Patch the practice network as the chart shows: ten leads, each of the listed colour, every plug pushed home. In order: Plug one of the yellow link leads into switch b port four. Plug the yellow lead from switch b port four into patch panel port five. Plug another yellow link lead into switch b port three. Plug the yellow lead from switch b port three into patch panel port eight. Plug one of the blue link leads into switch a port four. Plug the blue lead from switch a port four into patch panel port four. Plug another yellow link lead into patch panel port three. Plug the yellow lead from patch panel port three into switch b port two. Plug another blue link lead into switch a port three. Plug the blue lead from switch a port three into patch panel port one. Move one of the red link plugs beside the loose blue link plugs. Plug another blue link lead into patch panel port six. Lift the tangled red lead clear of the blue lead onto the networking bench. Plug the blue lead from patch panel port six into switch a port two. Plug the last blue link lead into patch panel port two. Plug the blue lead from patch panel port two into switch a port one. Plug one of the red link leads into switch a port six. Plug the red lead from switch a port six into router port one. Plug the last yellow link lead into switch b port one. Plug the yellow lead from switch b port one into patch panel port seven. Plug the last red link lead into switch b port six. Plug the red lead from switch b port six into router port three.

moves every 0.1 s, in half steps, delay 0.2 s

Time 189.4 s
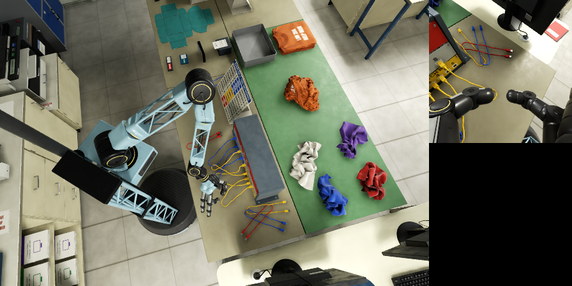C568 R492863312545576454436491423020t500477658i530625657m500520661r470625657e475711399

R500542500e500542500
R498536501e497536499
R500526500e493524499
R500510500
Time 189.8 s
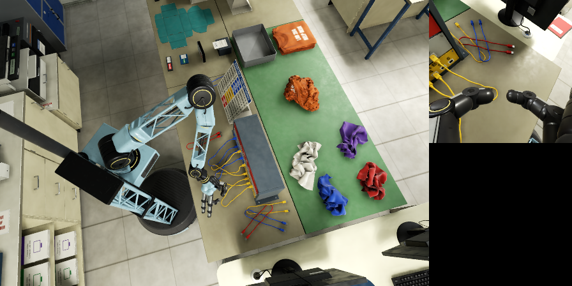C568 R492872312545576454436491423020t500477658i530625657m500520661r470625657e475720399

hold
hold
hold
hold
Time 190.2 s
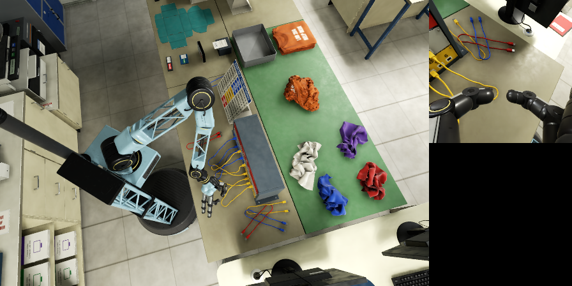C568 R491874312545576454436491423020t500477658i530625657m500520661r470625657e474720399

hold
Re504492480
Re508482461
Re508478452
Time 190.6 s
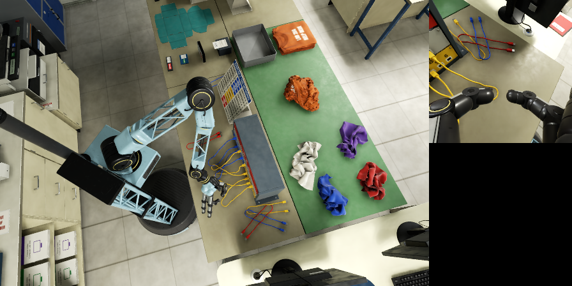C568 R491874312545576454436491423020t500477658i530625657m500520661r470625657e474721399

Re508480452
R498502501e507482450
Re507482450
Re507482448
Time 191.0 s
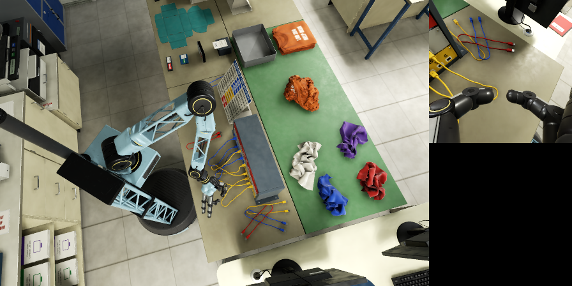C568 R491874312545576453436491423020t500477658i530625657m500520661r470625657e476716388

Re507482448
Re504484447
Re504484447
Re503486445
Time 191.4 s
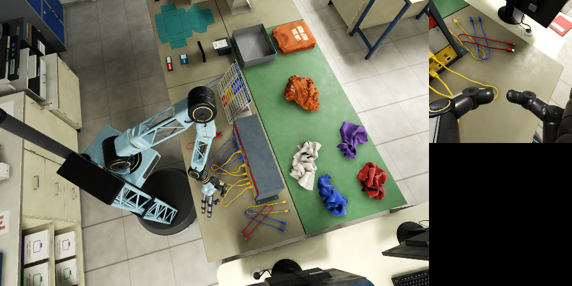C568 R491874312545576453436491424020t500477658i530625657m500520661r470625657e477713381

Re503486445
Re502488444
Re500488445
R498500501e500490445
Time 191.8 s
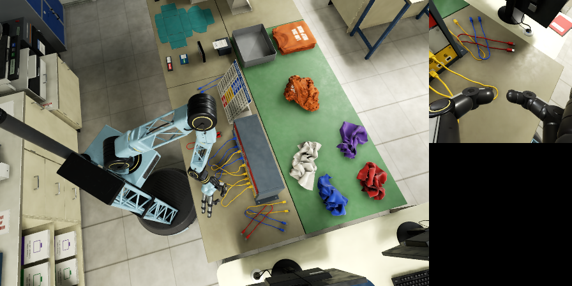C568 R491874312545576453436491424020t500477658i530625657m500520661r470625657e478710368

Re500492445
Re500492443
Re500494443
Re498496444
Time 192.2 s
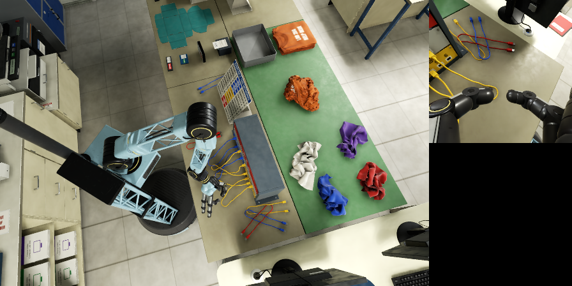C568 R491874312545576453436491424020t500477658i530625657m500520661r470625657e478708357

Re497496442
Re497498442
R500500500e497498442
Re494500441
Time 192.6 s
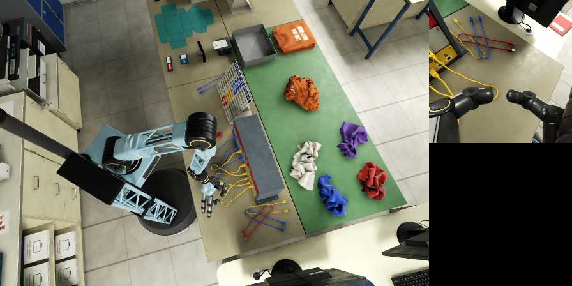C568 R491874312545576453436491424020t500477658i530625657m500520661r470625657e477708349

Re494502441
R500500500e492502442
R500500500502500499500e492504442
Re492506440
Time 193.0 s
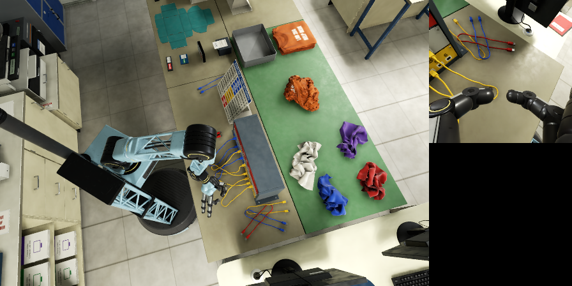C568 R491874312545576453436491424020t500477658i530625657m500520661r470625657e476708338

R502498495502506499500e490502450
R509492476500520500500e487490473
R516486459500536500500e487478495
R525484444501550502500e486474509
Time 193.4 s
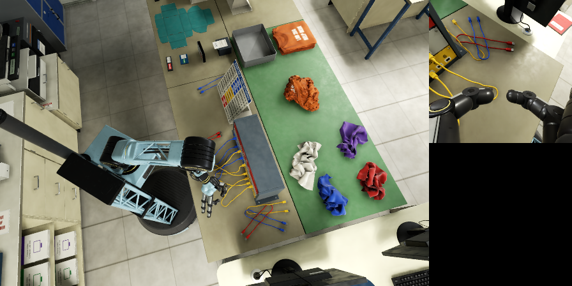C568 R492874311544576452433492426020t500477658i530625657m500520661r470625657e475708327

R531488434501558502500e490480511
R538498436501560502500e499498507
R545508441501560502500e506520475
R555520443499560503500e513542448
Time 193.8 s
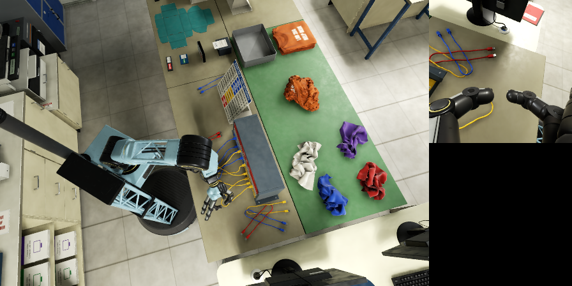C568 R496871299524577441412492453020t500477658i530625657m500520661r470625657e472704327

R560530439501562502500e519560442
R564536439501562502500e524572447
R566536442501562502500
R564538443501560502500
